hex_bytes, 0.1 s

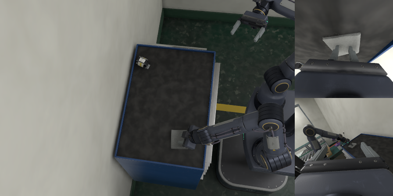R 340 1338 847, -58 7 -81, -76 32 57, 110. L 37 1649 440, -48 86 16, -32 0 -95, 30. Camera 1667, -8 92 38, 100 8 0

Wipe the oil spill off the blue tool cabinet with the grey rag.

8008007FF80080080000083D7B97CF800800800B99
